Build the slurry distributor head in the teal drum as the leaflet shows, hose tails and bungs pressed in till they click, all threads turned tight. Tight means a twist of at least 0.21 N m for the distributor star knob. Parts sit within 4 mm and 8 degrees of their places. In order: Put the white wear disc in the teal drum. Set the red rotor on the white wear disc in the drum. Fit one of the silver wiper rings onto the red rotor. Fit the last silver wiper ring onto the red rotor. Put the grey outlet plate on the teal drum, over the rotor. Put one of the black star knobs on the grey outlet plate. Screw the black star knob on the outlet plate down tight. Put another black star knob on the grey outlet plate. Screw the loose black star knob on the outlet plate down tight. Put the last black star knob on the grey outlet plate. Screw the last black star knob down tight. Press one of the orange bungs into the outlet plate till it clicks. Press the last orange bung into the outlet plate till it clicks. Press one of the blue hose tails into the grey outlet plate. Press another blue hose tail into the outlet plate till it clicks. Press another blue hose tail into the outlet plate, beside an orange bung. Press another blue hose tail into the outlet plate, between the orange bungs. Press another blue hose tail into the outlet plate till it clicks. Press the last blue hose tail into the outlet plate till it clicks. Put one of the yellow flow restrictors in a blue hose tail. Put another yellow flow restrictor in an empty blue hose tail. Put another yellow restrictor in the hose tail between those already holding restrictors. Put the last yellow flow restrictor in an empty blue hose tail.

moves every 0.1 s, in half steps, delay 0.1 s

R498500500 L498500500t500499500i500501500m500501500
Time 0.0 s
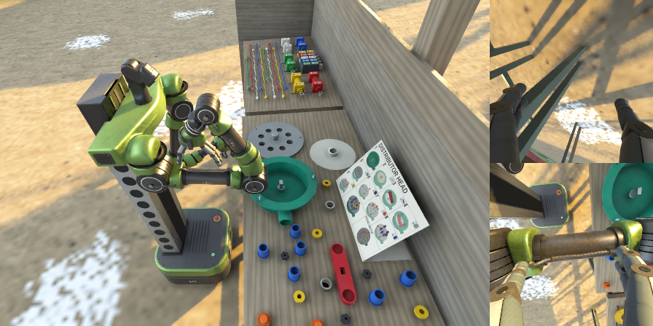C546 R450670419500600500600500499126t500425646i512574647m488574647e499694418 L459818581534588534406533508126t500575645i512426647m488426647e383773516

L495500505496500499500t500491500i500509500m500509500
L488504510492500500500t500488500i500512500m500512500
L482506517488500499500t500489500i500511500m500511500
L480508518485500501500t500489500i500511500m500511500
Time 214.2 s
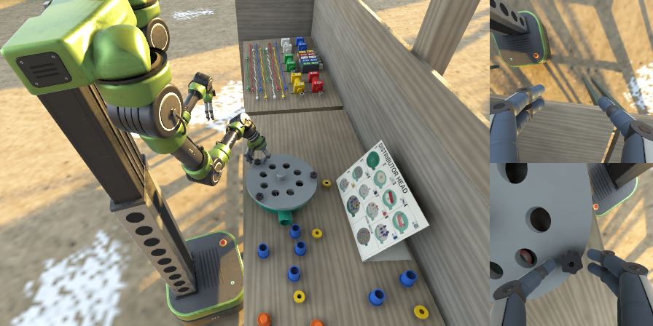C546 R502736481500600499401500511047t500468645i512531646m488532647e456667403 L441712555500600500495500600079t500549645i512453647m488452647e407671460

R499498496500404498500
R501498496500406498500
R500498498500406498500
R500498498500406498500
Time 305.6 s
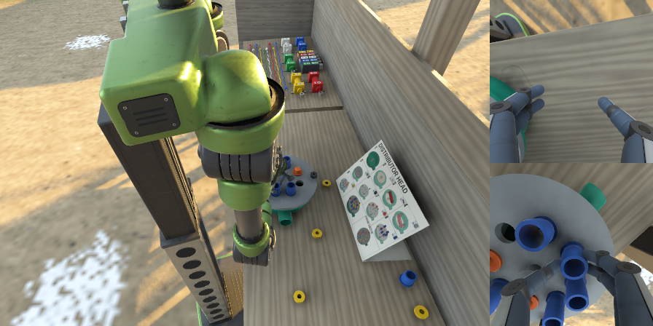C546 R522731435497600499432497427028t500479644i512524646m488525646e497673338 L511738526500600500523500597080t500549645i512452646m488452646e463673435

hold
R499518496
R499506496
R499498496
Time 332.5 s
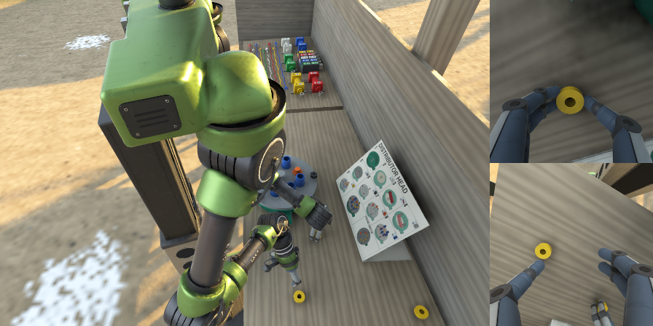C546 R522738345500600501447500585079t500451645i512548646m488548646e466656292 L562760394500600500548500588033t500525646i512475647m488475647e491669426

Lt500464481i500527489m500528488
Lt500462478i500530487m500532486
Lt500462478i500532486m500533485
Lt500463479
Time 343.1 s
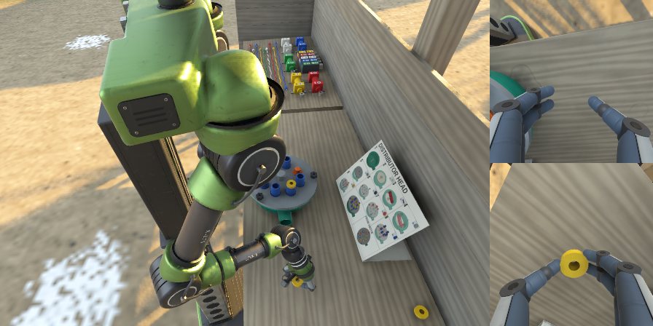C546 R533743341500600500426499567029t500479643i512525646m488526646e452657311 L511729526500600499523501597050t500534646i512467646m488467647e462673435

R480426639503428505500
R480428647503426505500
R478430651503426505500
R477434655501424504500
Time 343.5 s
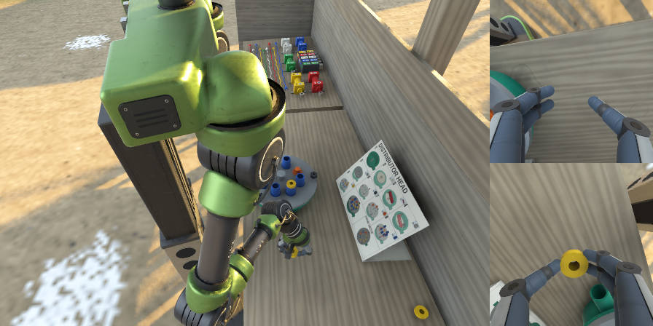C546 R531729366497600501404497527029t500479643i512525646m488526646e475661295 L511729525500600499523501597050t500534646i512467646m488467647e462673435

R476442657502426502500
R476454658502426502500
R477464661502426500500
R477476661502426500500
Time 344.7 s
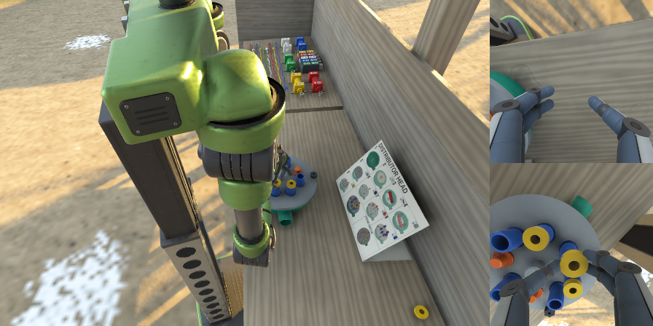C546 R522719433497600496430495429029t500479643i512525646m488525646e497673337 L511730526500600499523501597050t500534646i512467646m488467647e462673435

hold
hold
hold
hold
hold
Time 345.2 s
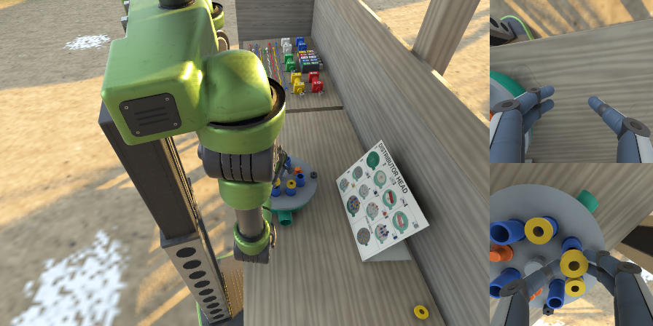C546 R521721435497600497432496427029t500479643i512525646m488525646e498673339 L511730526500600499523501597050t500534646i512467646m488467647e462673435

hold
R499498496
hold
hold
R498498498
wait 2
R498500498
R500506498
R500510498500500502500
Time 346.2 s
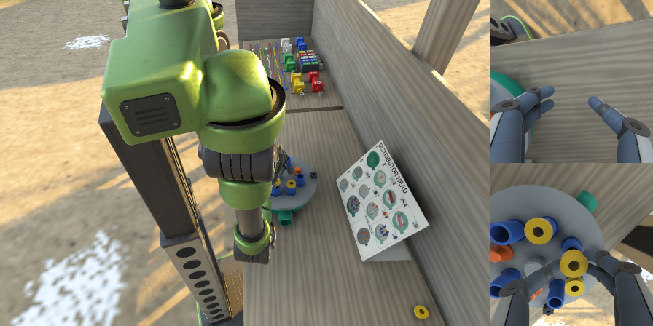C546 R521721435497600497432496427029t500479643i512525646m488525646e498673339 L511730526500600499523501597050t500534646i512467646m488467647e462673435

R500512498
R500512498
R500514498
R498514498
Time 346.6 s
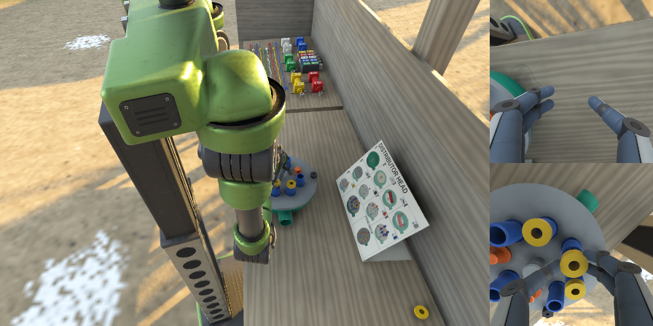C546 R521722435496600497432495427029t500479643i512525646m488525646e498673339 L511730526500600499523501597050t500534646i512467646m488467647e462673435

R498514498
R498514498
R498514498t500533484m500466484
R498514498
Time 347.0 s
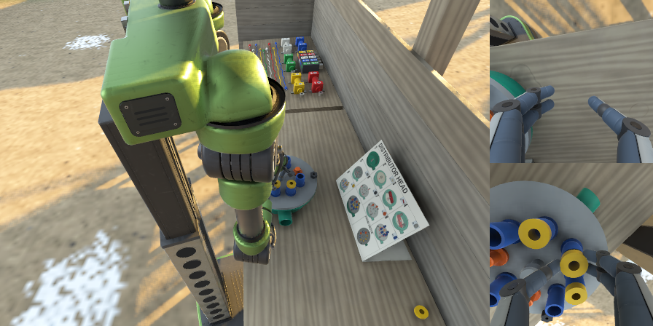C546 R522725435496600497432495427029t500479643i512525646m488525646e498673339 L511730526500600499523501597050t500534646i512467646m488467647e462673435

R498510498
hold
hold
R498502498t500528488i500473489m500473489
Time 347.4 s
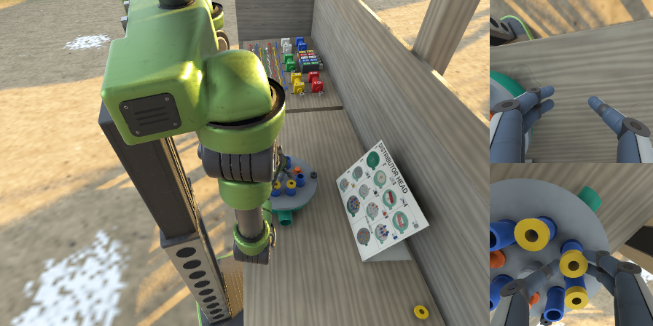C546 R521727435496600497432495427029t500478644i512524646m488525646e498673339 L511730526500600499523501597050t500534646i512467646m488467647e462673435

Rt500511497i500489497m500489497
Rt500499500i500501500m500501500
Rt500498500i500502500m500502500
R500500498t500497500i500503500m500503500
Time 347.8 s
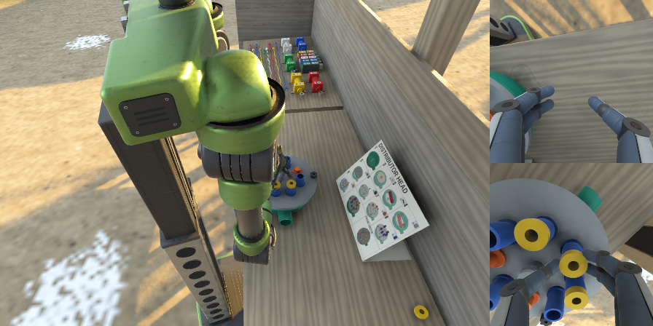C546 R521727435496600497432495427033t500476644i512526646m488527646e497673339 L511730526500600499523501597050t500534646i512467646m488467647e462673435

R500494498t500497500i500503500m500503500
R503474495500502500500t500487501i500512500m500511500
R509454486500506498500t500479501i500519500m500519500
R538448455500518498500t500480501i500518500
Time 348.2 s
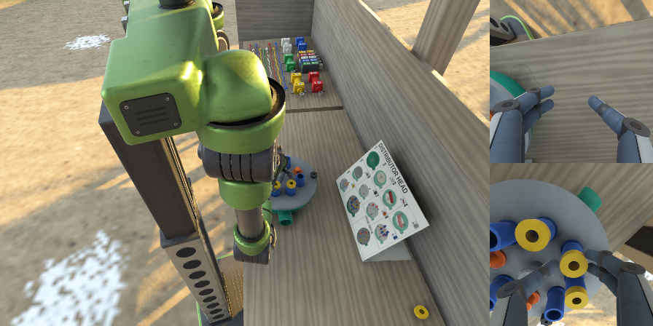C546 R522725435496600497431495427047t500469645i512532646m488533646e497673339 L511730526500600499523501597050t500534646i512467646m488467647e462673435

R570454423500530498500i500512500
R599470394500538498500t500494500m500505500
R612484379500544498500
R620494370501546496500
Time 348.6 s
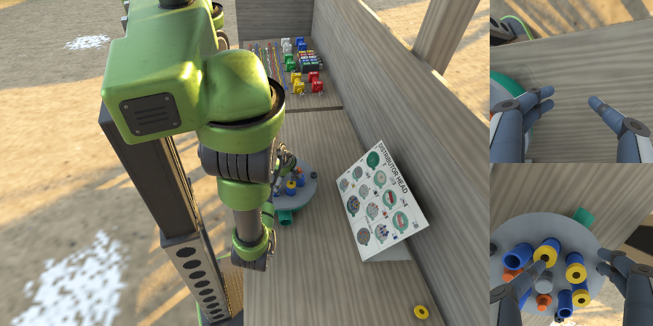C546 R531719426496600498423496437077t500452645i512547646m488547646e496673333 L511730526500600499523501597050t500534646i512467646m488467647e462673435

R621496369501546496500t500499500
R621498369501546496500
R621498369499548496500
R623500369499548494500
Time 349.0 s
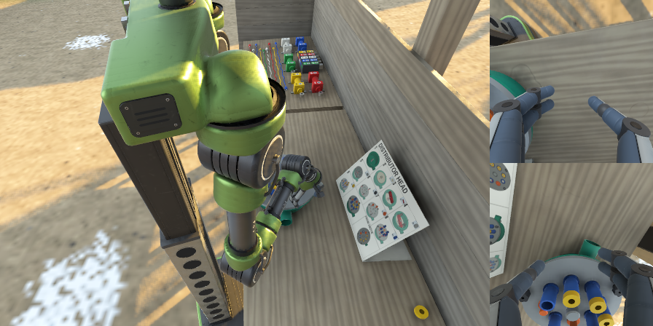C546 R553718403497600500408497461079t500451645i512547646m488548647e489672326 L511729526500600499523501597050t500534646i512467646m488467647e462673435

R623502367499548494500
R623508367499548494500
R623514367497548495500
R623524369497546495500
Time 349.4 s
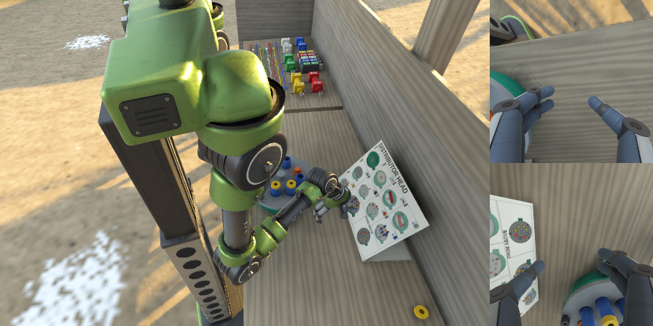C546 R573718382499600501401499487079t500451645i512547646m488548647e487672330 L511729526500600499523501597050t500534646i512467646m488467647e462673435

R622534371498546498500
R620542372498548498500
R620548372498548498500
R620550372498548498500
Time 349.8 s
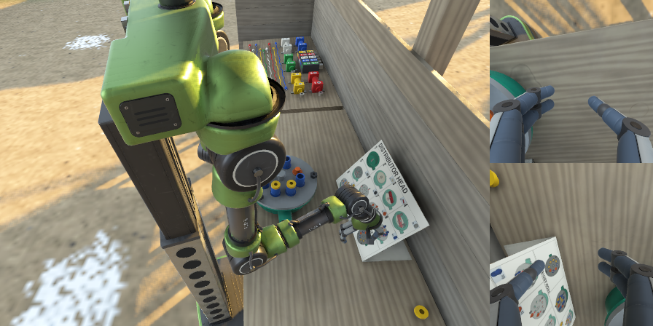C546 R593724362500600501401499513079t500451645i512547646m488548647e496673336 L511729526500600499523501597050t500534646i512467646m488467647e462673435

R618550372498548498500
R617550374498548498500
R617550374498546498500
R619550374498546500500
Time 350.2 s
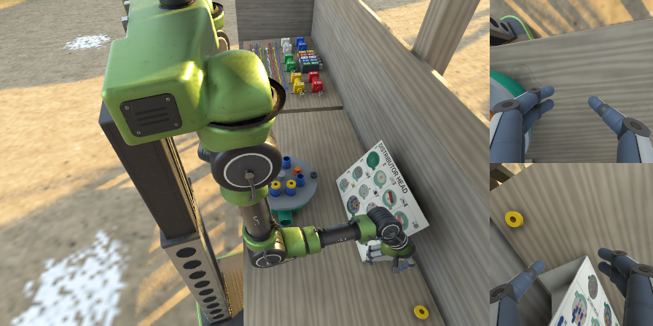C546 R612732342500600501408500539079t500451645i512547646m488548647e513672338 L511729526500600499523501597050t500534646i512467646m488467647e462673435

R616552378498546500500
R606554390498544498500
R588558406498538498500
R559558437498528498500
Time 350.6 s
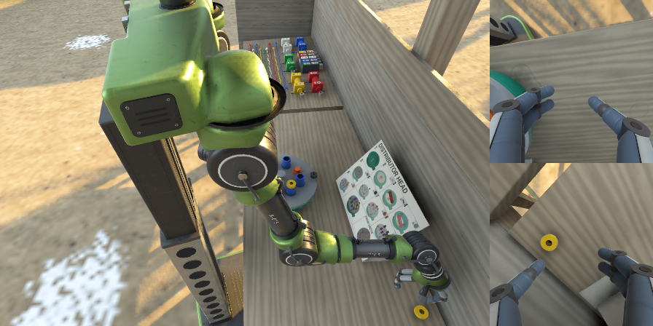C546 R628740325499600500419499559079t500451645i512547646m488548647e529668336 L511729526500600499523501597050t500534646i512467646m488467647e462673435

R532554466498518498500
R511538486
hold
hold
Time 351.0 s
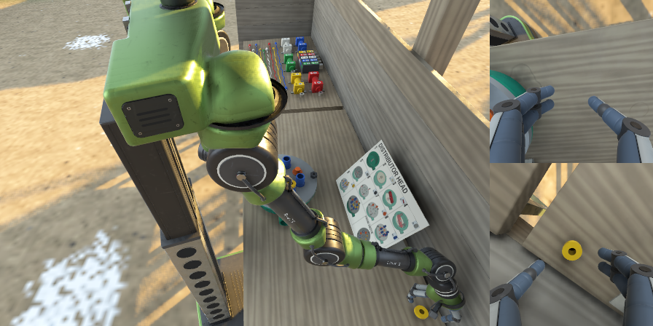C546 R636750317500600500427500569079t500451645i512547646m488548647e543661334 L511729525500600499523501597050t500534646i512467646m488467647e462673435

R498500500500500500500
hold
hold
R498516502t500509500i500491500m500491500
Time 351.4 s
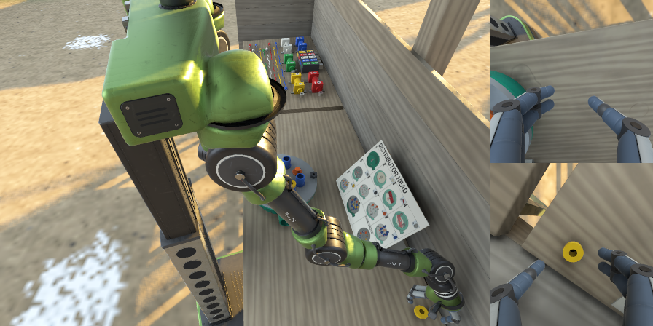C546 R636750317500600500427501569079t500451645i512547646m488548647e543661334 L511729526500600499523501597050t500534646i512467646m488467647e462673435

R496532501t500512500i500488500m500488500
R496546501t500512500i500488500m500488500
R498550500502500500500t500512500i500488500m500488500
R498542500t500512500i500488500m500488500
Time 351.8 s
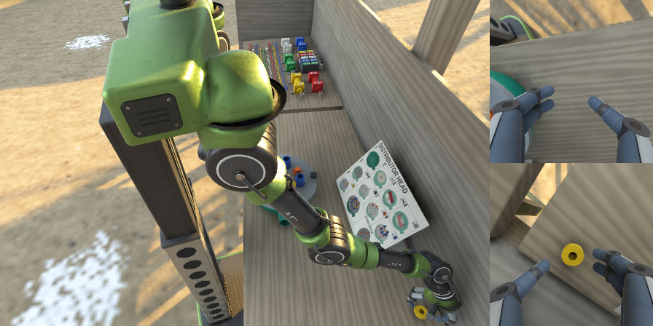C546 R636755317500600500427500569057t500462645i512536646m488537647e547659334 L511729526500600499523501597050t500534646i512467646m488467647e462673435

R498530500t500512500i500488500m500488500
R496516501t500512500i500488500m500488500
Rt500510497i500493498m500492498
Rt500523491i500483494m500483494
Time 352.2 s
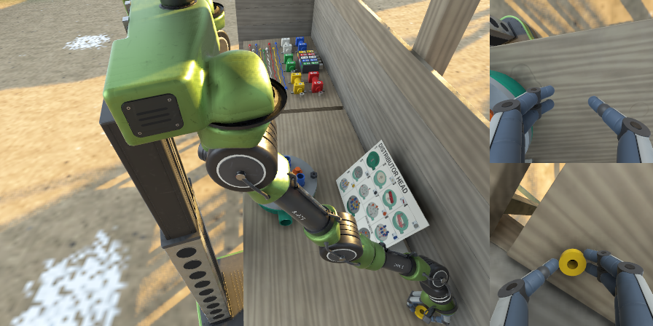C546 R636760317500600500427500569033t500475646i512524647m488525647e551656333 L511729526500600499523501597050t500534646i512467646m488467647e462673435

Rt500535481i500473488m500472488
Rt500537479i500470487m500469487
Ri500469487m500468486
Rt500535481
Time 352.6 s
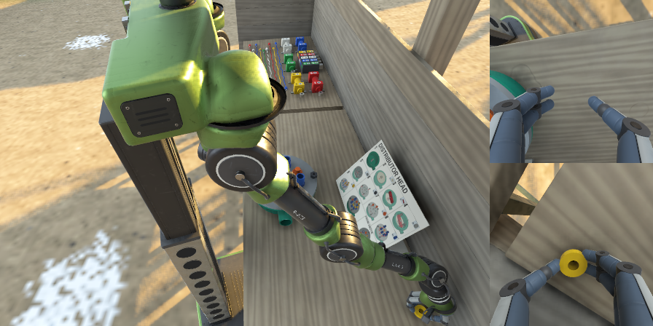C546 R636761317500600500427500569029t500478643i512524646m488524646e551656333 L511729526500600499523501597050t500534646i512467646m488467647e462673435

R498498500
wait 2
R498476500
R497450503500498500500
R483422523500494500500
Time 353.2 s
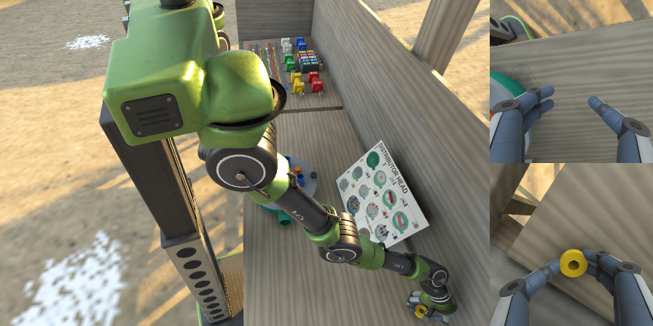C546 R636758317500600500427500569029t500478643i512524646m488524646e549658334 L511729526500600499523501597050t500534646i512467646m488467647e462673435

R465404548500490500500
R441406581502486500500
R425416609502486502500
R413430627502484502500
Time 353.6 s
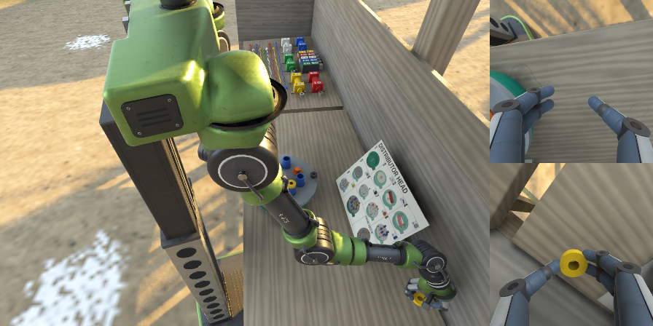C546 R629744328500600501423499564028t500478643i512524646m488524646e532667337 L511729525500600499523501597050t500534646i512467646m488467647e462673435

R410440634502484502500
R407444637502484502500
R407446637503484503500
R407446637503484505500
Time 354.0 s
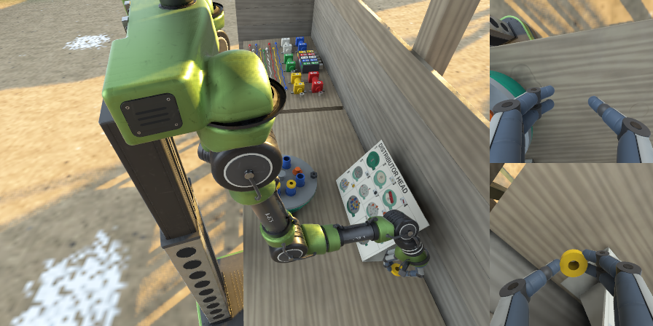C546 R615734349499600501418499557028t500478643i512524646m488524646e517671341 L511729526499600499523501597050t500534646i512467646m488467647e462673435

R407446637503484505500
R406448639501484504500
R406452639502484502500
R406460641502484502500t500534482i500468486m500467485
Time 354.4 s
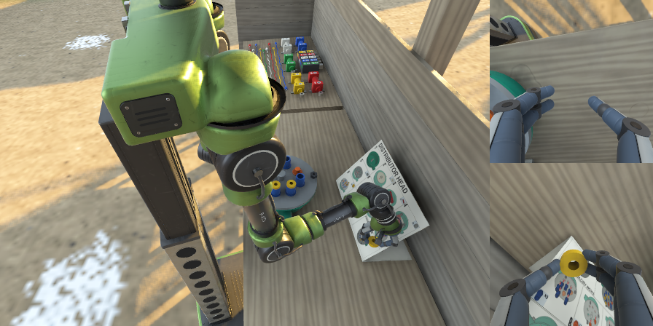C546 R600725371497600501413497549028t500478643i512524646m488524646e508672342 L511729526500600499523501597050t500534646i512467646m488467647e462673435

R404468641502484502500
R404476643502484502500
R403482645502484502500
R403488645502484500500
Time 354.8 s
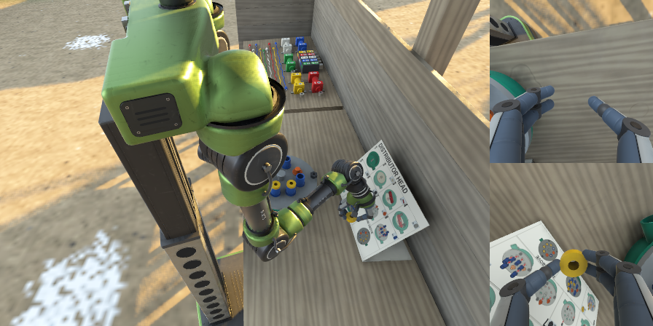C546 R587721391497600501409497542028t500478643i512524646m488524646e506673344 L511729526500600499523501597050t500534646i512467646m488467647e462673435

R403492645502484500500
R401494644502484500500
R401494644502484502500
R401494644502484502500
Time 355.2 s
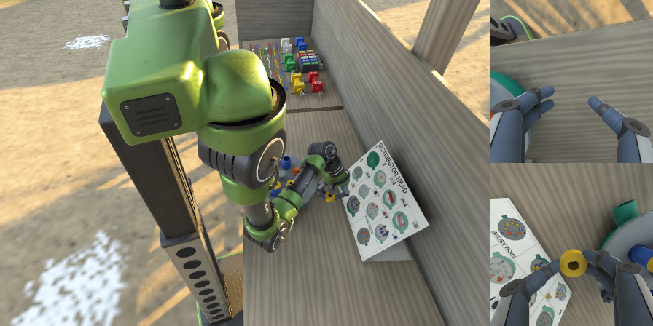C546 R569720417497600500406497533028t500478643i512524646m488524646e507672351 L511730526500600499523501597050t500534646i512467646m488467647e462673435

R404494643502484502500
R410496632502486500500
R420498616502488500500
R438506587502490500500
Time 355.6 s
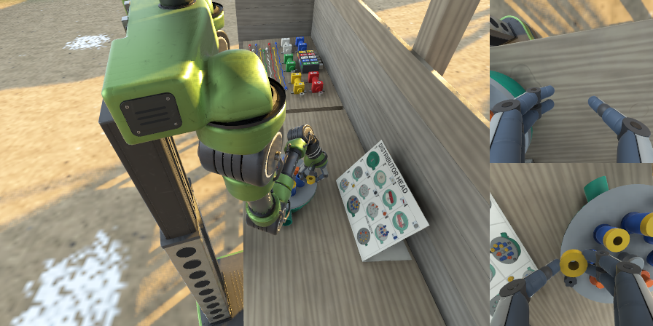C546 R555719439496600500403497525028t500478643i512524646m488524646e508669363 L511730526500600499523501597050t500534646i512467646m488467647e462673435

R459514559
R477514530
R489508512
hold
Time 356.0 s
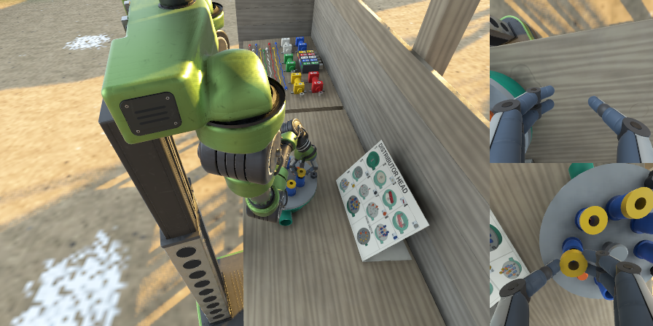C546 R550722447496600500403496523028t500478643i512524646m488524646e508667368 L511730526500600499523501597050t500534646i512467646m488467647e462673435

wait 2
R498500498
R499502496502500502500
R499504494
R499508494t500534483
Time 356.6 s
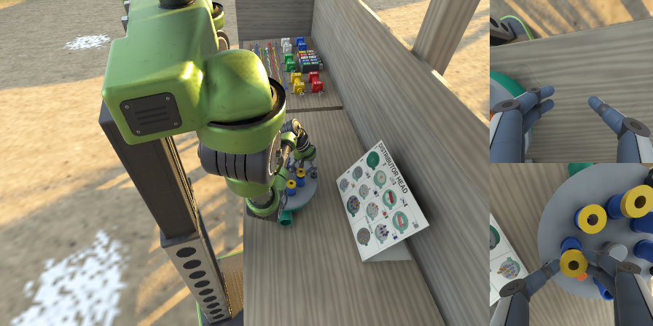C546 R550722447495600501403495523028t500478643i512524646m488524646e508667368 L511730526500600499523501597050t500534646i512467646m488467647e462673435

R499512496
R498514498
R498514498
R498514498
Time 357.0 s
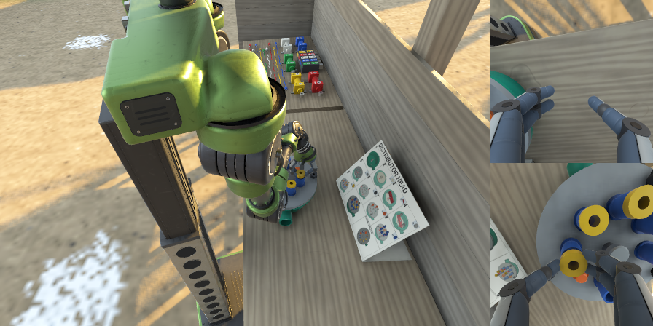C546 R550724446495600501403495523029t500478643i512524646m488524646e508667368 L511730526500600499523501597050t500534646i512467646m488467647e462673435

R498514498
R498512498
R498508498
hold
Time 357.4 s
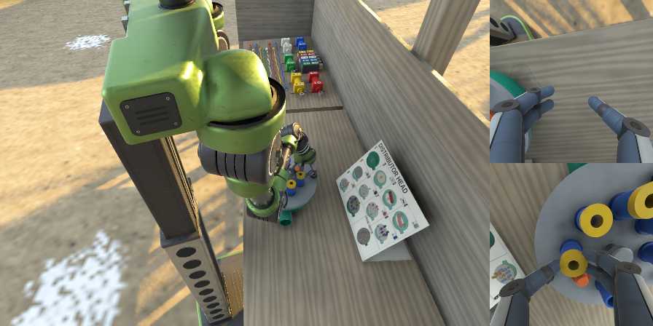C546 R550726447495600501403495523029t500478643i512524646m488524646e508667368 L511730526500600499523501597050t500534646i512467646m488467647e462673435

hold
R498502498t500531486i500470488m500470487
Rt500515495i500486496m500485496
Rt500499500i500500501m500500501
Rt500498500i500502500m500502500
R498500498t500498500i500503500m500503500
R498496498t500497500i500503500m500504500
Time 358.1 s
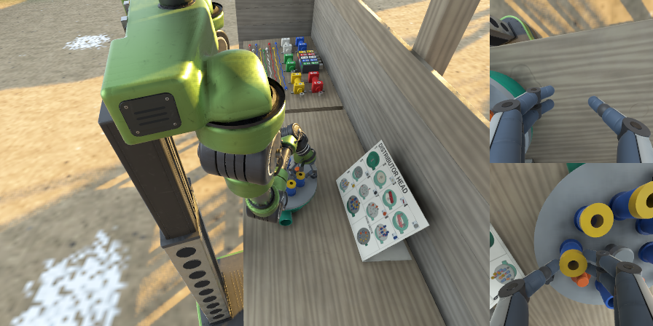C546 R550726447495600501403495523033t500476644i512525647m488526647e508667368 L511730526500600499523501597050t500534646i512467646m488467647e462673435

R498476498t500490501i500510500m500510500
R499450494t500484501i500514500m500513500
R499418475499500496500t500487501i500511500
R503394449497500493500m500506500
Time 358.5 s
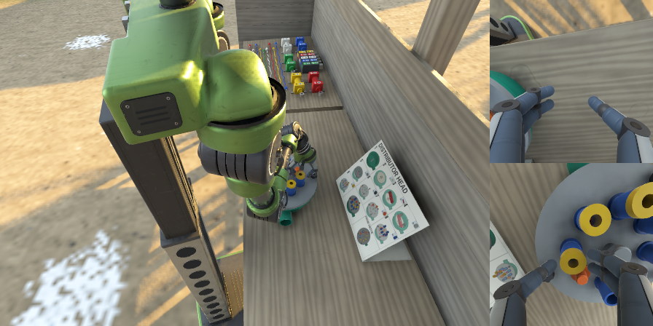C546 R550722446495600501403495523055t500464645i512536646m488536647e508668367 L511730526500600499523501597050t500534646i512467646m488467647e462673435

R507394411498500491500
R509408381i500501500
R510434367t500499500
R511458372
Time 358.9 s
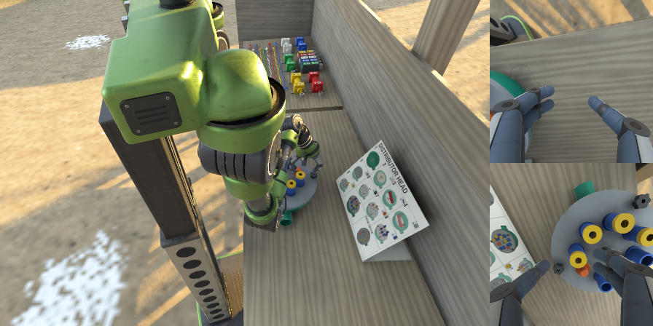C546 R551706433499600501403499522062t500460645i512539646m488540647e505671356 L511730526500600499523501597050t500534646i512467646m488467647e462673435

R509484400
R505504431
R502510464
hold
